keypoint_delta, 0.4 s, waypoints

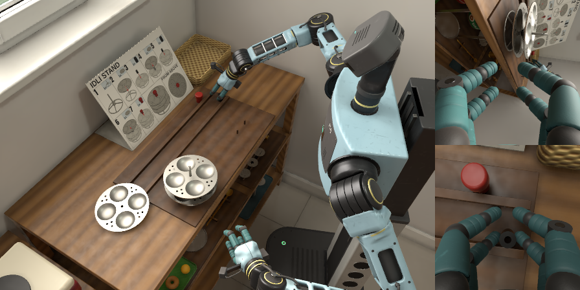R -4 1084 1244, -44 88 18, 38 0 92, 12, tips 19 -15 131, 19 14 131, -19 17 132, -19 -17 132. L 44 1011 539, -36 41 84, -16 -91 37, 24, tips 18 20 131, 19 -20 131, -19 -20 131, -19 20 131. Base. Camera 1127, 0 75 66, 100 0 0

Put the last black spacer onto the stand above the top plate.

R500484501499499495502499503t500499500i500500501m500494499r500505499 L500500500499496502501504498t500500500i500500500m500500500r500500500 B500500500
